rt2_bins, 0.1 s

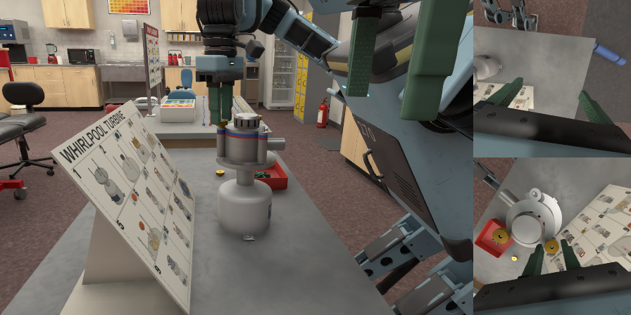R 462 61 251, 0 1 -100, 43 90 1, 34. L 295 418 347, 0 0 -100, 0 100 0, 110. Base. Camera 408 682 375, 3 -95 -32, -100 -4 1

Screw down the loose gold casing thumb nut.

0 128 128 133 128 128 170 167 128 128 128 128 128 128 0 128 128 128
